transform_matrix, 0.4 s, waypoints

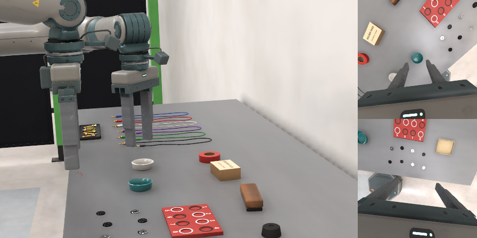R 465 -533 188, 0 0 -100, 0 -100 0, 128. L 611 -223 129, 0 0 -100, -64 -77 0, 60. Camera 508 -1601 464, 14 97 -21, 99 -15 -4
right matrix: 1.000 0.000 -0.002 0.465 0.000 -1.000 0.002 -0.533 -0.002 -0.002 -1.000 0.188; gripper: 0.128
left matrix: 0.768 -0.641 0.003 0.611 -0.641 -0.768 0.000 -0.223 0.003 -0.002 -1.000 0.129; gripper: 0.060

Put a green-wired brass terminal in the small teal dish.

done
